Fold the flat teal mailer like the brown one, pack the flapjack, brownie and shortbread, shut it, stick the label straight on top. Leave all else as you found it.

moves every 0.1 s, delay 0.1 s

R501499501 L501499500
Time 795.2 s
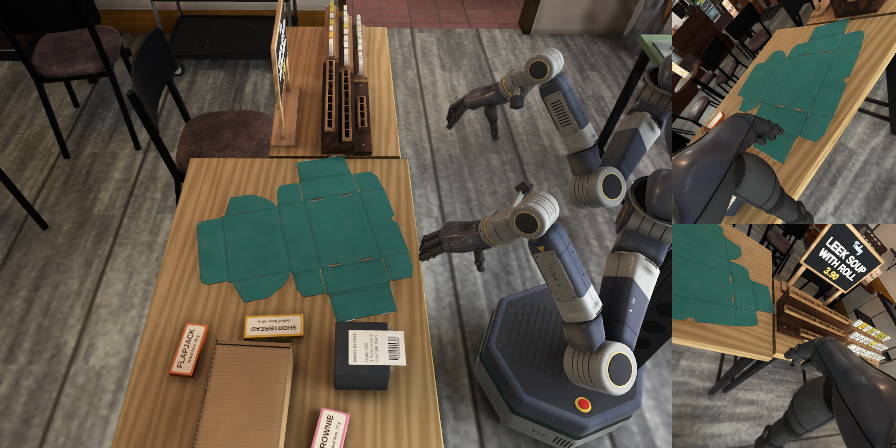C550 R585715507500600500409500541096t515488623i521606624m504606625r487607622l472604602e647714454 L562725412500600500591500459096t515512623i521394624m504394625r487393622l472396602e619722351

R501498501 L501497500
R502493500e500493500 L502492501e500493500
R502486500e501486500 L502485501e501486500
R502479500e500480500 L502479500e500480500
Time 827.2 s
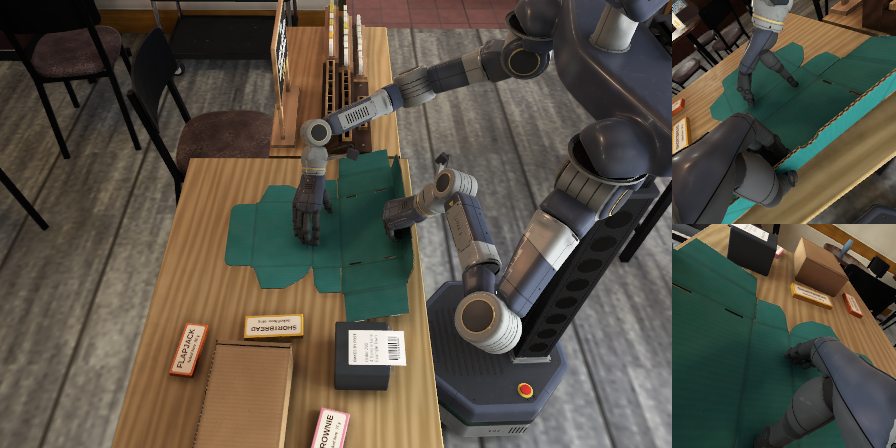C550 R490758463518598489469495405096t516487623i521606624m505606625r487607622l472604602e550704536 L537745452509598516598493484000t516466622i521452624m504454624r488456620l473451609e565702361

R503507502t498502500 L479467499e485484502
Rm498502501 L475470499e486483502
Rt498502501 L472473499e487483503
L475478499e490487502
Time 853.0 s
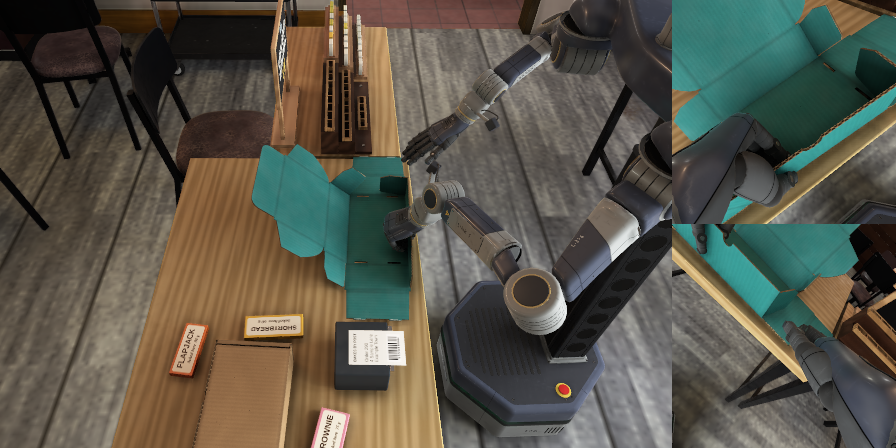C550 R573752516506600497402505480029t555604575i527643597m504653602r482645597l460623585e651689578 L542754452529594518595474482000t516467623i521454624m503455625r489456620l473451609e585692365

R510523503501499504500l500499501e509498498 L495484501498500484500
R510523503501500504500e509500498 L495485500498500485500
R508521503502499503500e502500499 L495486500498500486500
R493513501e481497506 L498491500499500491500
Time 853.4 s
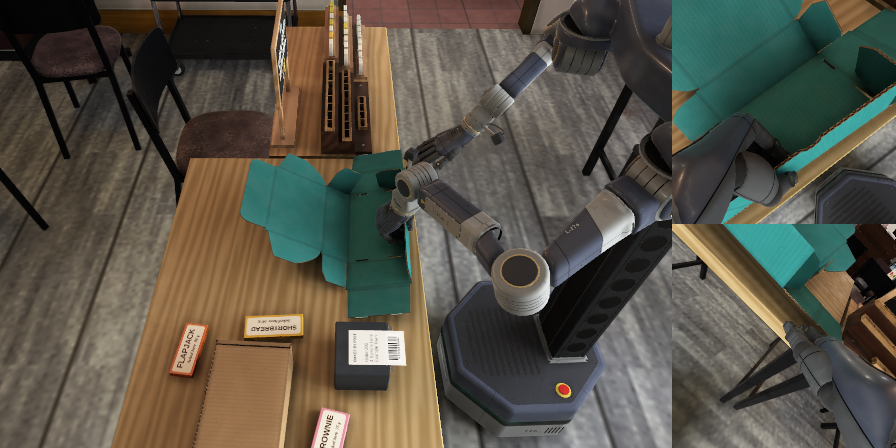C550 R577763518500600500402500479029t555604575i527643597m504653602r482645597l460623585e655688578 L540746453552584515585450484000t516467623i521454624m503455625r488456620l473451609e577685373

R477504500e461493512 L500497500
R469500501e457495509
R470499501e466498505 L501502499
R482496500e480497503 L504508499500500505500
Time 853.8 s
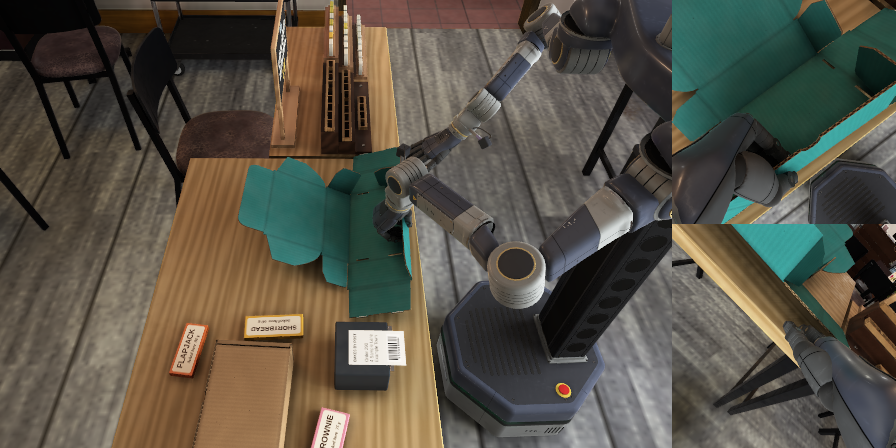C550 R567764519500600500402500479029t555604575i527643597m504653602r482645597l460622585e642686581 L540746453554582515584448484000t516467623i521454624m503455625r488456620l473451609e577685373

R495493500e493496502 L507516499500500510500
R501492500e499495502 L508519498500500513500
R501491499e499495502 L509520498500501513500
R499491498e498495502 L508522498500501512500
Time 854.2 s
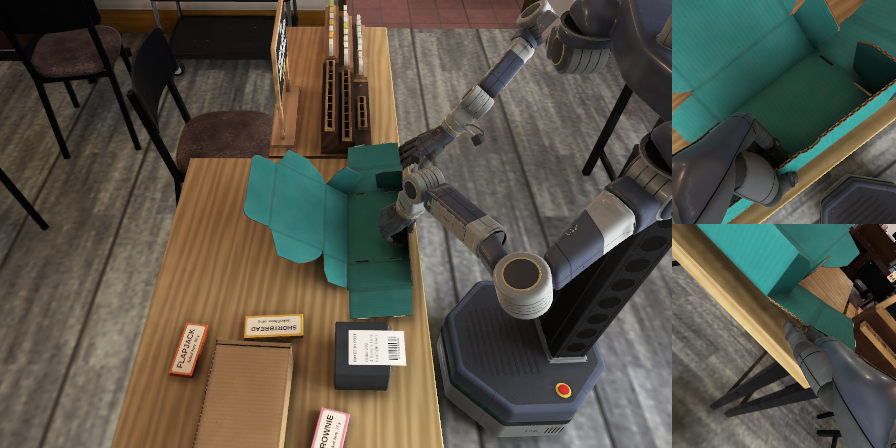C550 R564761519501600500402501479029t555604575i526642598m504653603r482645597l460622585e637683582 L542753453538591516592465483000t516467623i521454624m503455625r488456620l473451609e581689369

R499492498i501502498e498495502 L508522498500500510500
R499494499e499497501 L507515498500500505500
Ri501504495e501500500 Lt503463481i497522488m503511493
L504507498
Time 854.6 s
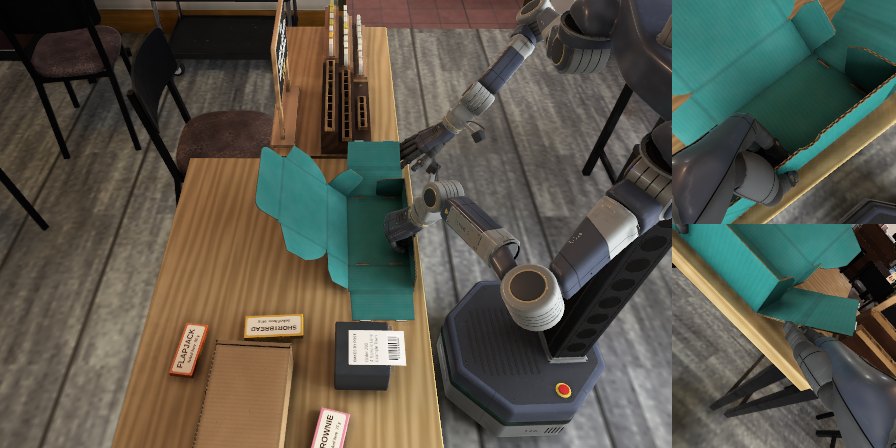C550 R564759519501600500402501479029t555604575i527642599m504653602r482645597l460622585e636682582 L543757453527595517596476483000t517466623i521453624m503455624r488457620l473451609e584692367

Ri501504495
Ri500504496
Re506507498
Ri500502497e516519493
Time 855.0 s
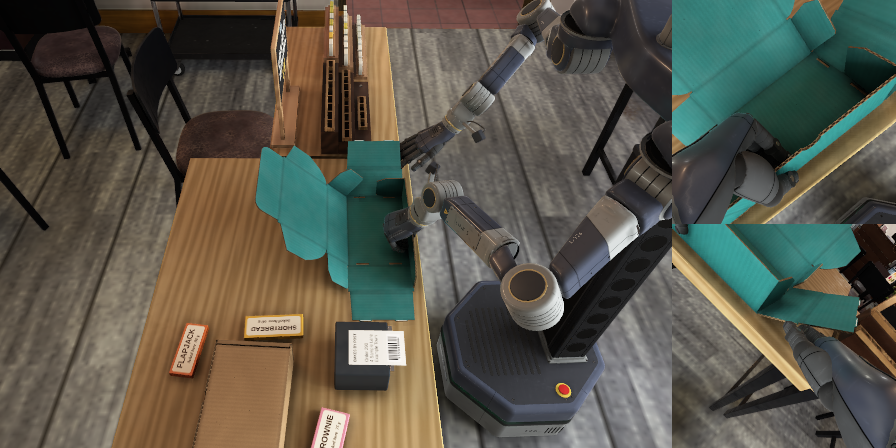C550 R564759519500600500402500479030t555604575i527645596m504653602r482645597l460622585e638683582 L542757453527595517595475483000t517467623i521454624m503455624r488457619l473451609e584692367

Ri500502497e522526489
Re523527487
Re522528484
Ri501502498e519525484
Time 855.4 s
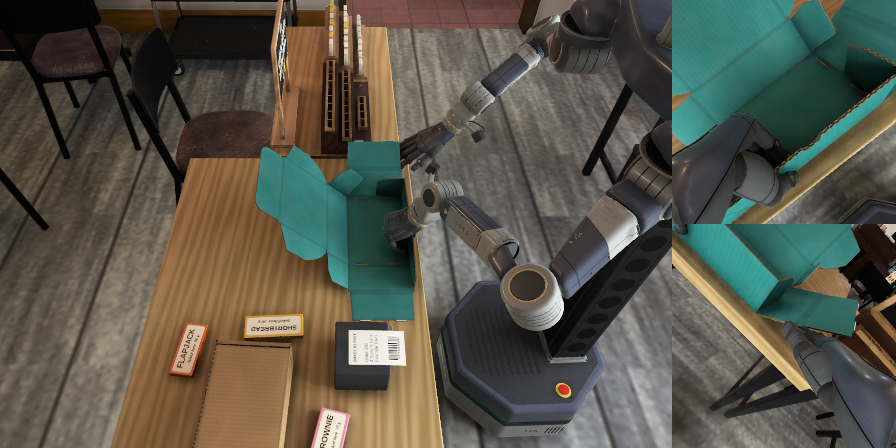C550 R564759519500600500402500479030t555604575i526644597m504653602r482645597l460622585e647695576 L542757453527595517595475483000t517466623i521454624m503455624r488457620l473451609e584692367

Ri501502496
Ri501502497
Ri501503495
Ri501502497
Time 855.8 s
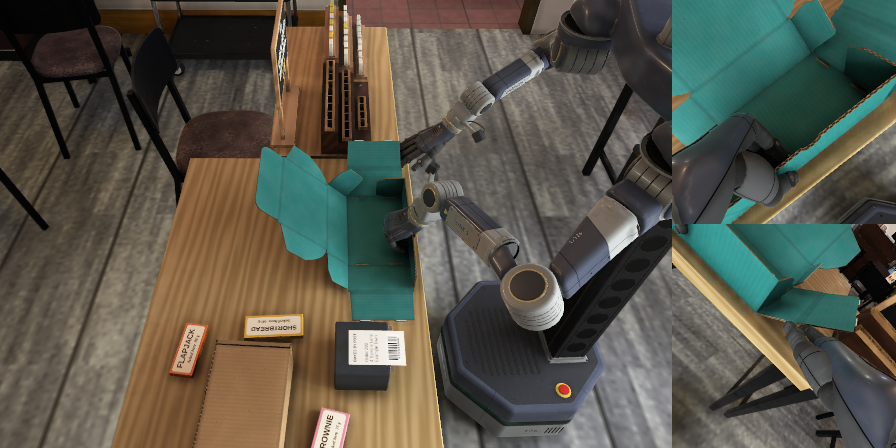C550 R564759519500600500402500479030t555604575i527644596m504653602r482645597l460622585e650698574 L542757453527595517595475483000t517467623i521454624m503455624r488457620l473451609e584691367

hold
R499498500500498500500i501501498
R497495504500493500500i501502497e488477515
R495491508500487500500e480459523
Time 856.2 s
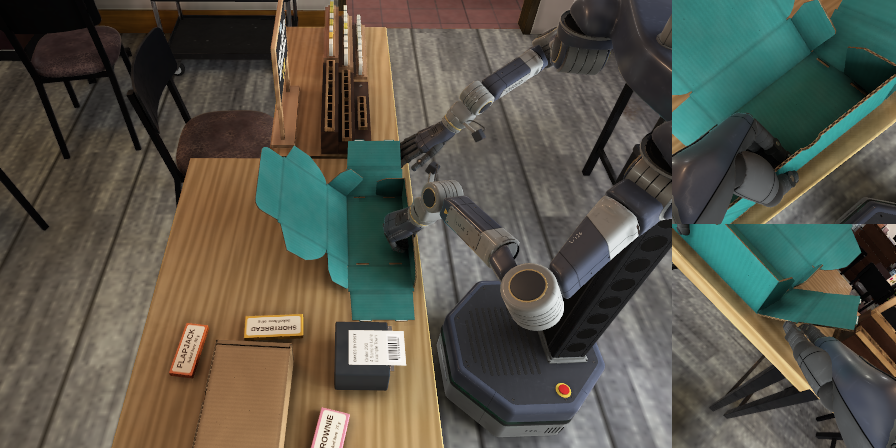C550 R563758520500600500403500474030t555604575i527644595m504653602r482645597l460622585e648694577 L543757453527595517595476483000t517466623i521454624m503455624r488457620l473451609e584692367

R493488511500483500500i500503496e475447524
R493487512500482500500e471439520
R493487511499483500500e465433513 Lt501463481m502510494
R494488509499484500500i501501499e462434505 Le501502500
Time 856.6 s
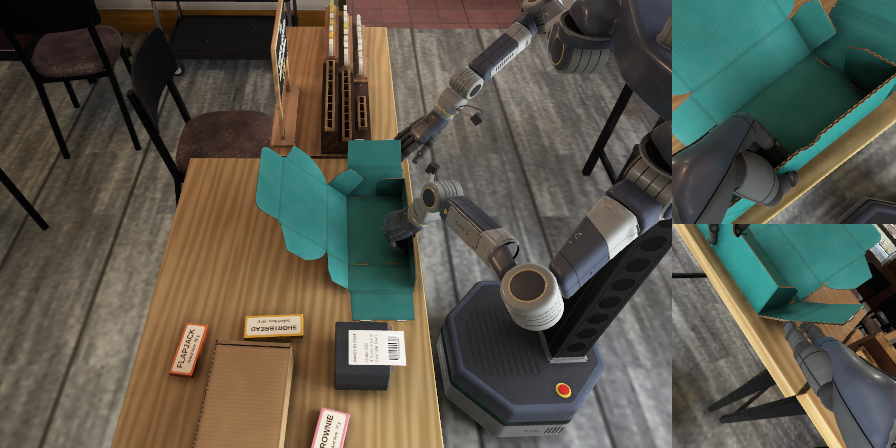C550 R560754525501600500414501449031t555604575i527646593m504653602r482645597l460622585e634668585 L542757453527595517595475483000t516466623i521454624m504455624r488457620l473451609e584691367

R493489508500486501500i501500500e470453498
R491489506500487501500e492486499
R491489503500486500500e508515501
R491488499499484500500i500501500e506524501
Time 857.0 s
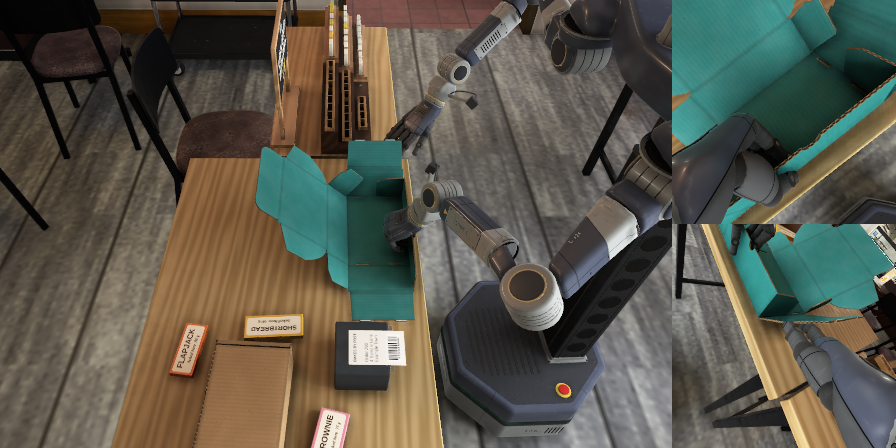C550 R556749529500600501426501432030t555604575i527645594m504653602r482645597l460622585e629659585 L542757453527595517595475483000t516467623i521454624m504455624r488457620l473451609e583691367

R489486498499482500500i500500501
R486485497500481500500i500499502
R486486495500481500500i501498503
R485488491500481500500
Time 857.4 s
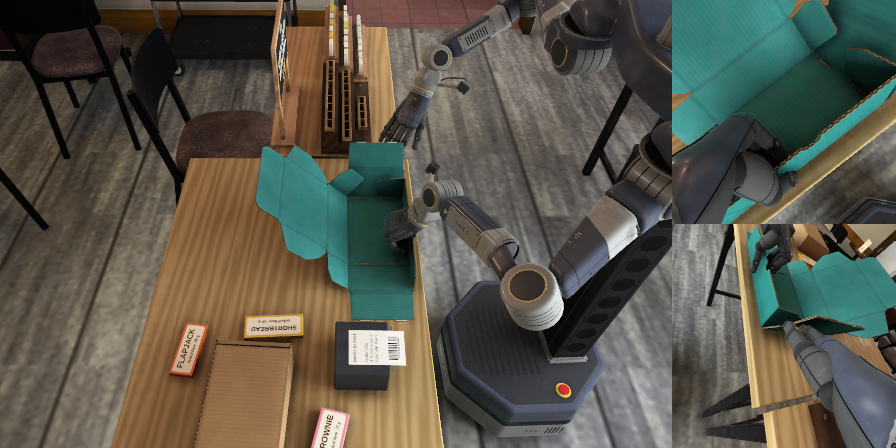C550 R550743528500600500448500415029t555604575i526643598m504653602r482645597l460622585e625666584 L543757453528595516595475483000t516467623i521454624m504455624r488457620l473451609e583692367

R484489488500481500500e471506494
R483490484500481500500i501500500e467502492
R484491480500483501500i500502498
R489493473500487500500i500502497m500502498
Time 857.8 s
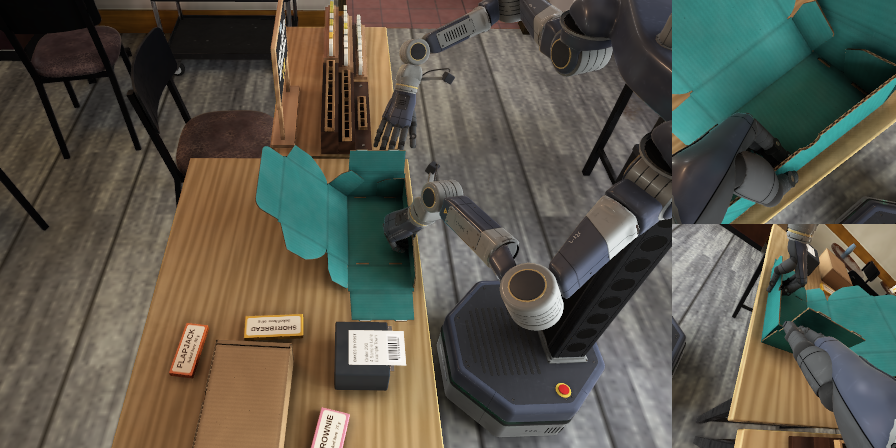C550 R542739521500600500474500403028t555604575i527643598m504652604r482645597l460622585e612668581 L543757453528595516595475483000t516467623i521454624m504455624r488457620l473451609e584691367

R493497470500492500500
R497506472i500502498m501502497e480503491
R499511477i500502497m501502497
R501508487m501503496
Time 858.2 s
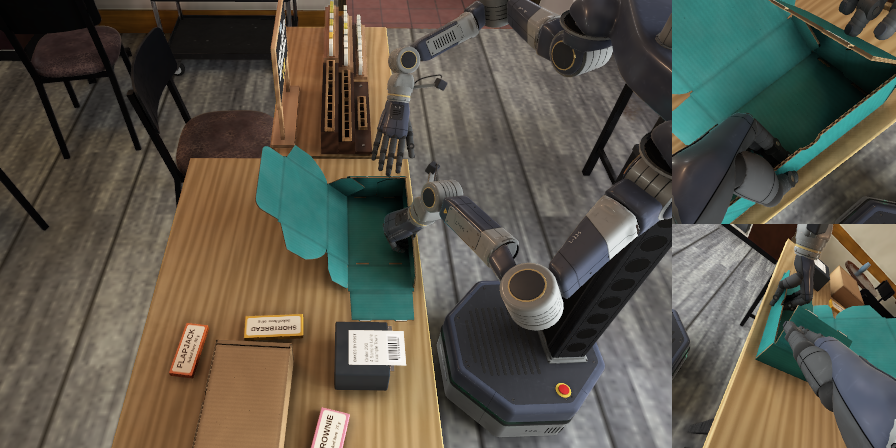C550 R540740510500600500481500402029t555604575i527643598m504652603r482645597l460622585e604669577 L543757453528595516595475483000t516467623i521454624m504455624r488457620l473451609e584691367

Rm501503497
hold
R501501499i500502497
R501499502m502501499
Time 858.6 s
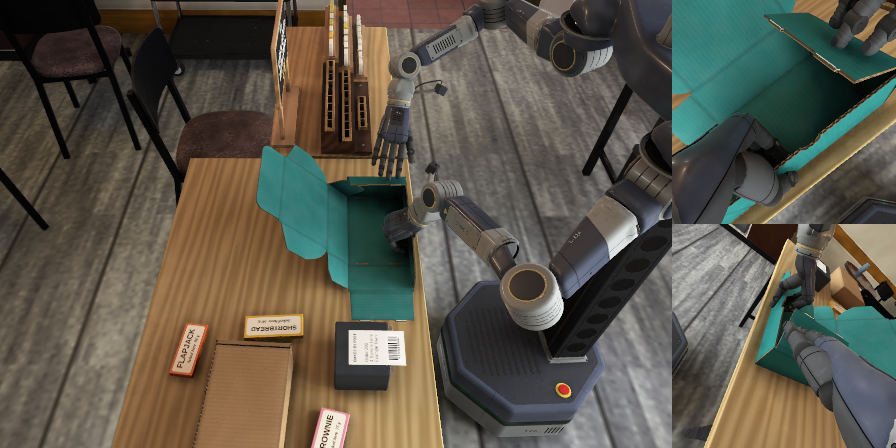C550 R540741509500600499481499402029t555604575i527641600m504655600r482645597l460622585e603670577 L543757453528595516595475483000t516467623i521454624m504455624r488457620l473451609e584691367

R502492511
R503485522m502501499
R505480530m501500499e516489508
R506478534e518488508
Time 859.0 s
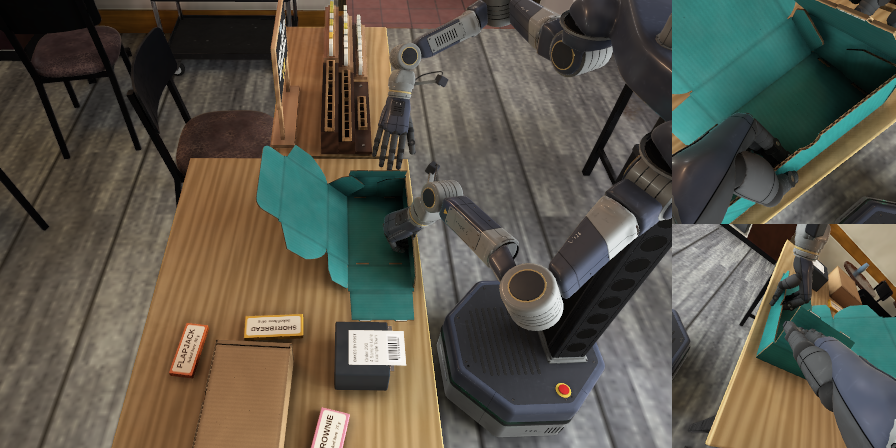C550 R541736518500600499481499402030t555604575i527641600m505656599r482645597l460622585e609667580 L543757453528595517595475483000t516467623i521454624m504455624r488457620l473451609e583691367

R509479536501501500500m500499501e521488508
R510480534500502500500m500499500e521489507
R509483530500502500500m499502498
R507487523m499501498
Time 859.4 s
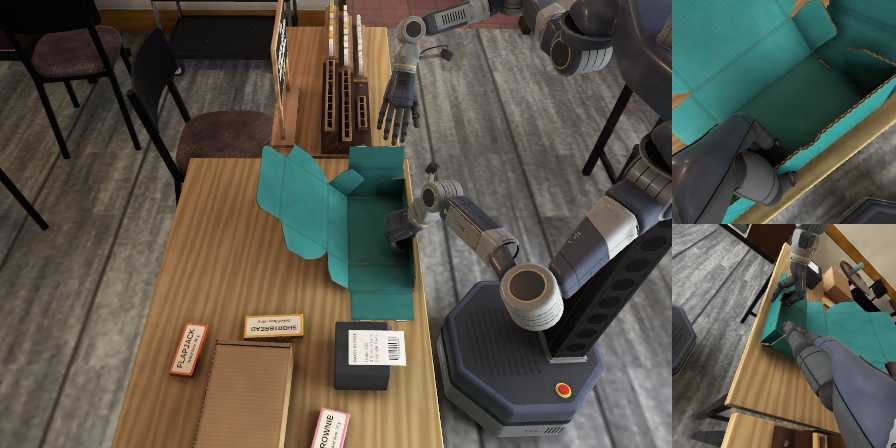C550 R544728532500600499479499402028t555604575i527641600m505652604r482645597l460622585e617664583 L543757453528595517595475483000t516467623i521454624m504455624r488457620l473451609e583691367

R504494511501501499500m499503497
hold
hold
R501499499
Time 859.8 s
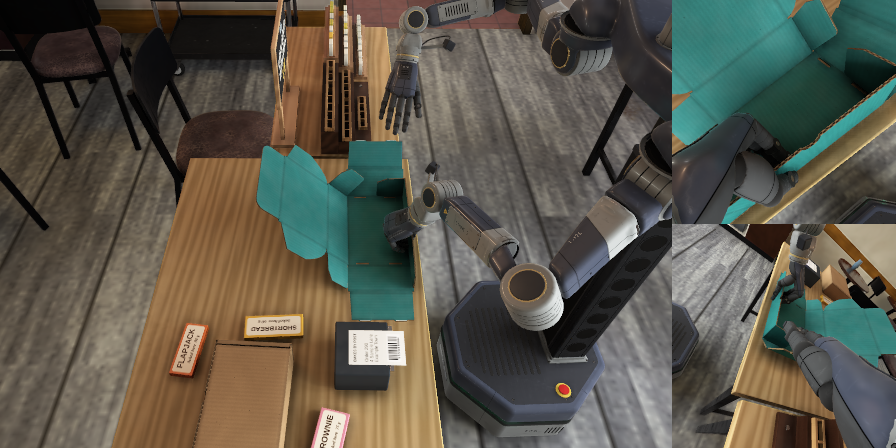C550 R546726536500600500478500402029t555604575i527641600m504654601r482645597l460622585e620662584 L543757453528595517595475483000t516467623i521454624m504455624r488457620l473451609e583691367

Rt501500500i500499500m500499500
Rt515488507i499493507m500495505r500499501
Rt523462524i497483515m500483514r501493508l501499502
Rt508432541i496479516m500470519r503482516l504494508
Rt470414543i496478513m500467516r504477517l508487513
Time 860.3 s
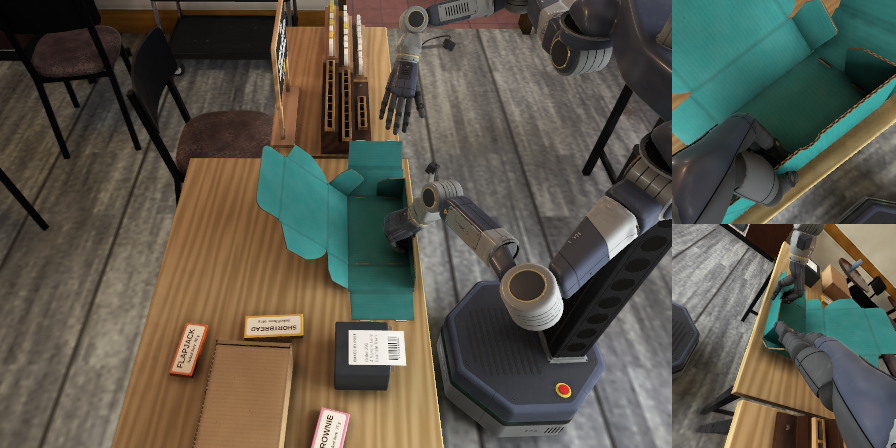C550 R546726536500600500478500402033t570590583i525631610m504647608r483643600l460622586e621662584 L543757453528595516595475483000t516467623i521454624m504455624r488457620l473451609e583691367

Rt441421525i497483508m500471509r504474515l509486513
Rt450452508r502481509l506491507
Rt473476497r501488505l504494504
Rt490492498i500499501
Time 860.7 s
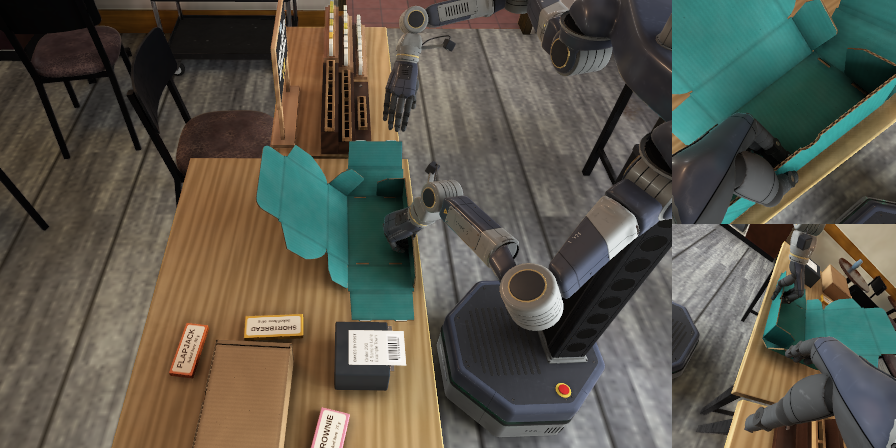C550 R546726536500600500478500402096t521493625i521607623m504608625r487611621l470606601e621662584 L543757453528595516595475483000t516467623i521454624m504455624r488457620l473451609e583691367

Rt496496499
Rr500499500l500502499e501510500
Re502528499 Le500500501
Re501538496
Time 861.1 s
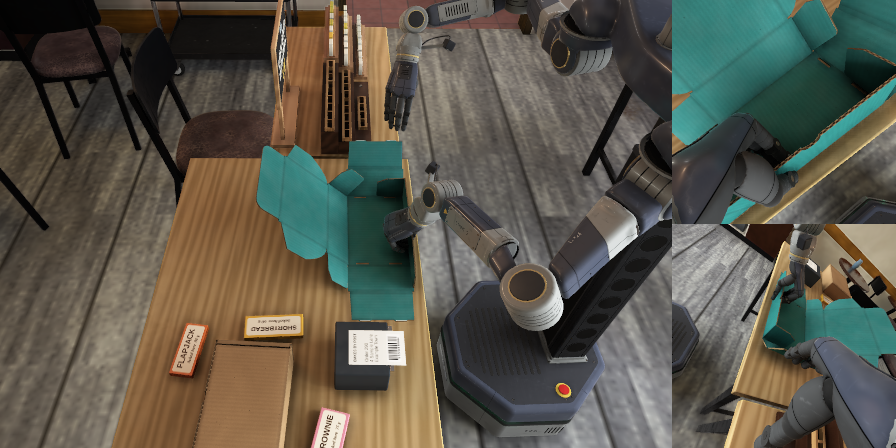C550 R546726536500600500478500402096t515488623i521606624m504607625r487607622l472602603e621664584 L543757453528595517595475483000t516467623i521454624m504455624r488457620l473451609e583692367

Re502539494
Re499539491
R500499498500500500500e497538488
Re495537486
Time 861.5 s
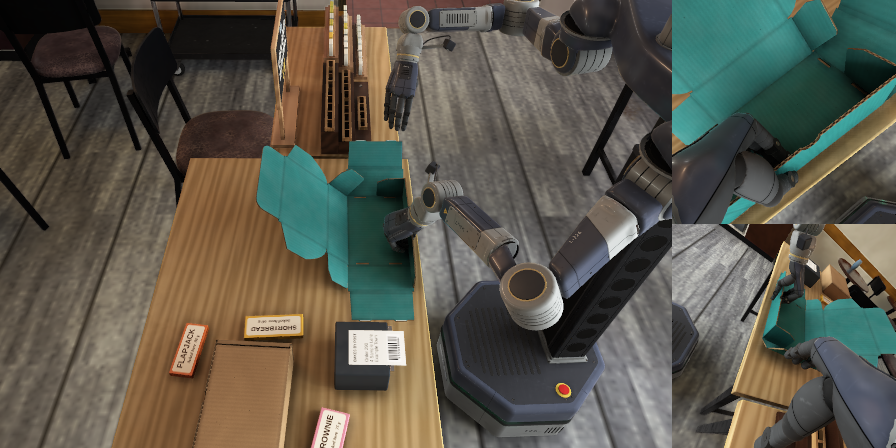C550 R546725536500600500478500402096t515487623i521606624m504607625r487607622l472605602e621685580 L543757453528595517595475483000t516467623i521454624m504455624r488457620l473451609e583691367

Re494535484
R501500499e492533482 Lt500463481r500500501
R501498495501502499500t500513501i500488501m500491500r500492500l501494503e493525484
R501496486501505499500t500517501i500484501m500487500r500488500l501491505
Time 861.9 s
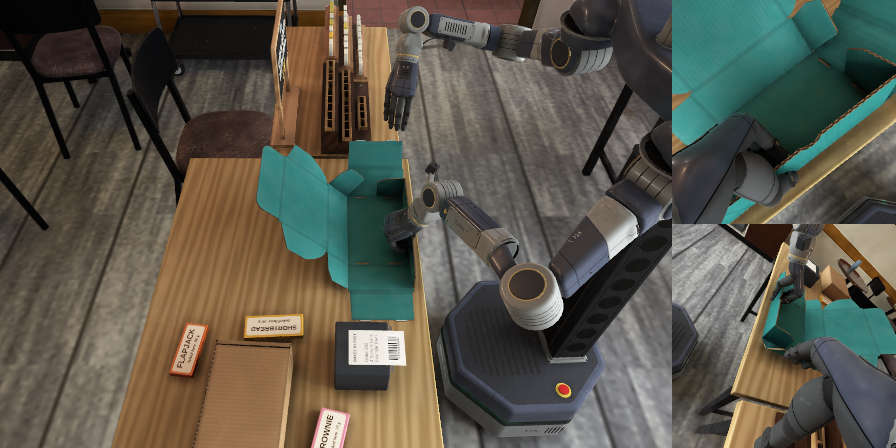C550 R546726536500600500477500403096t515488623i521605624m504606625r487606622l472604602e619699573 L543757453528595517595475483000t516467623i521454624m504455624r488457620l473451609e583691367

R500492475501509498500t500515501i500487500m500488500r500488500l500490505 L504507498500500499500
R500489464502514496500i500490500m500488500r500488500l500489503
R500487458503516495500t500506500i500494500m500490500r500490500 L505507498500501499500
R500487457502517495500m500495500r500495500e484494499 L505507498501501499500
